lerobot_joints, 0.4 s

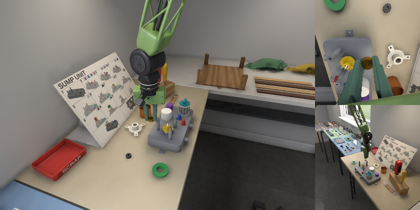R joints -5 44 113 0 23 -119, 790 68 113, -1 0 -100, 82 57 -1, 20. Torso joints 761. Camera 387 480 546, 56 -63 -53, -75 -66 -2
{"j1.pos": -5.4, "j2.pos": 44.4, "j3.pos": 113.1, "j4.pos": -0.3, "j5.pos": 22.8, "j6.pos": -119.0, "grip.pos": 20, "t1.pos": 761.1}

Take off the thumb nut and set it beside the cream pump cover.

{"j1.pos": -8.7, "j2.pos": 48.0, "j3.pos": 107.7, "j4.pos": 0.4, "j5.pos": 24.2, "j6.pos": -88.5, "grip.pos": 11, "t1.pos": 761.1}
